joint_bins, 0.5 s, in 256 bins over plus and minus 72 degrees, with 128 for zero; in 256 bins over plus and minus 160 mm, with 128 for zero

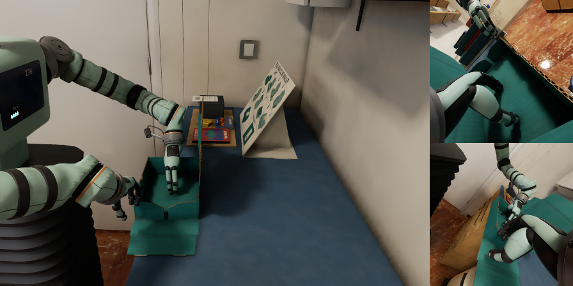R joints 57 81 -71 125 111 -31 -28, 377 -161 929, 7 19 -98, 24 95 20, 32, tips 12 17 104, 18 62 105, 3 62 105. L joints 50 38 -50 100 92 -73 -2, 446 36 875, 1 -1 -100, -18 98 -1, 61, tips 13 -2 104, 17 -77 105, 3 -76 105. Torso joints 268. Base. Camera 578 -764 1382, -1 91 -42, 100 2 2

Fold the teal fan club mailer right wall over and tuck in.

46 124 187 127 180 148 42 102 128 128 128 128 128 128 128 128 128 128 128 128 128 128 128 128 194 127 128 128 128 128 128 128 128 128 128 128 128 128
